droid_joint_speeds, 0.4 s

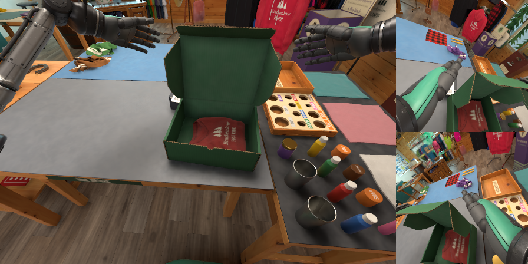R joints 89 66 -71 91 113 -48 50, 600 -208 320, 0 87 -49, 97 -11 -20, 30, tips 56 104 74, 27 144 97, 5 154 102, -18 145 98, -40 123 85. L joints 70 45 -36 77 93 -67 46, 638 185 323, -7 -86 -50, -98 -4 20, 30, tips 56 -104 74, 27 -144 96, 4 -153 102, -18 -145 97, -40 -123 85. Torso joints 251. Base. Head 6 40. Camera 135 8 503, 68 7 -73, 10 -100 -1

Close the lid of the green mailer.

[-0.04, -0.34, 0.11, -0.56, 0.15, -0.27, -0.80, 0.69, 0.000, 0.000, 0.000, 0.000, 0.000, 0.000, 0.000, 0.000, 0.000, 0.000, 0.000, 0.000, 0.000, 0.000, 0.000, 0.23, -0.29, -0.04, -0.60, 0.03, -0.16, -0.75, 0.69, 0.000, 0.000, 0.000, 0.000, 0.000, 0.000, 0.000, 0.000, 0.000, 0.000, 0.000, 0.000, 0.000, 0.000, 0.000, 0.000, 0.000, 0.000, 0.000, 0.00, 0.00]
